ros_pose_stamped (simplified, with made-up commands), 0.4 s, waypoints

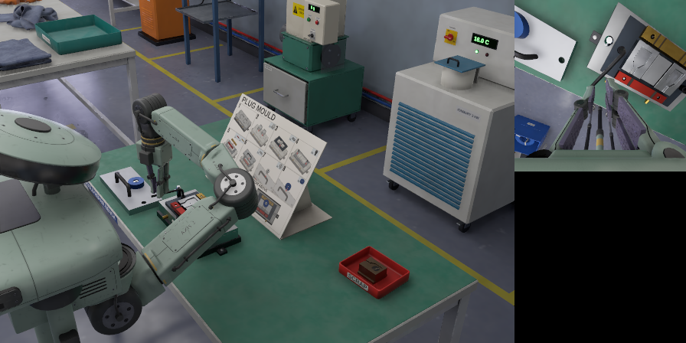R 510 361 121, 0 1 -100, 48 -88 0, 18. Base. Camera -31 -950 984, 48 72 -50, 83 -56 0
pose: {position: {x: 0.5104, y: 0.3610, z: 0.1212}, orientation: {x: -0.969, y: -0.247, z: -0.003, w: 0.002}}
gripper: {position: 0.0176}
base: {forward: 0.0000, left: 0.0000, turn_left: 0.000}

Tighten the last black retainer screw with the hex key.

pose: {position: {x: 0.5102, y: 0.3605, z: 0.1211}, orientation: {x: -0.759, y: -0.652, z: -0.004, w: -0.002}}
gripper: {position: 0.0240}
